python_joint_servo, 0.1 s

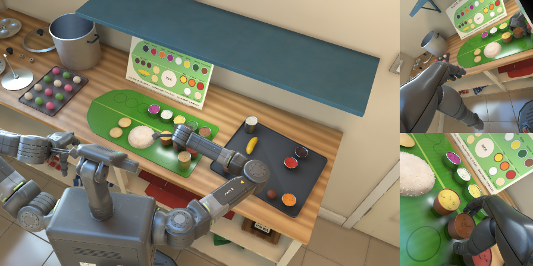R joints 90 48 -81 116 52 -76 62, 525 -149 48, 1 0 -100, 99 15 1, 67, tips 15 6 124, 24 87 126, 6 88 126, -10 39 64, -22 39 59. L joints 153 49 -65 136 126 -107 94, 225 158 324, 0 0 -100, -100 0 0, 96, tips 15 12 123, 21 -106 124, 4 -106 125, -13 -107 122, -28 -104 102. Torso joints 185. Base. Camera -357 -304 1307, 60 5 -80, 11 -99 3
right.servo_j([1.562, 0.830, -1.413, 2.026, 0.910, -1.321, 1.086])
right.gripper.move(0.067)
right.move_thumb(0.015, 0.006, 0.124)
right.move_index(0.024, 0.087, 0.126)
right.move_middle(0.006, 0.088, 0.126)
right.move_ring(-0.010, 0.039, 0.064)
right.move_little(-0.022, 0.039, 0.059)
left.servo_j([2.674, 0.861, -1.138, 2.369, 2.202, -1.859, 1.648])
left.gripper.move(0.096)
left.move_thumb(0.015, 0.012, 0.123)
left.move_index(0.021, -0.106, 0.124)
left.move_middle(0.004, -0.106, 0.125)
left.move_ring(-0.013, -0.107, 0.122)
left.move_little(-0.028, -0.104, 0.102)
torso.move(0.185)
base.move(0.000, 0.000, 0.000)

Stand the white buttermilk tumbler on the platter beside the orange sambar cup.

right.servo_j([1.576, 0.829, -1.414, 2.026, 0.922, -1.325, 1.086])
right.move_middle(0.006, 0.087, 0.126)
right.move_ring(-0.010, 0.040, 0.066)
right.move_little(-0.021, 0.039, 0.058)
